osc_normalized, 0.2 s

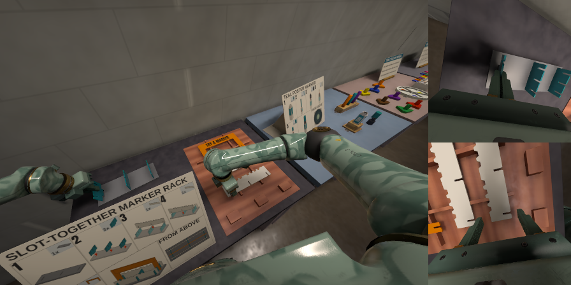R 383 -155 66, 5 -26 -97, -97 -23 1, 74. L 518 394 55, 27 -16 -95, 29 -93 24, 2. Base. Camera 124 -21 629, 66 -18 -73, -26 -97 0

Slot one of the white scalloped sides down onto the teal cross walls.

[0.002, -0.007, -0.142, -0.003, 0.001, -0.015, -0.34, -0.001, 0.002, -0.029, 0.000, 0.000, 0.000, 1.00, 0.000, 0.000, 0.000]
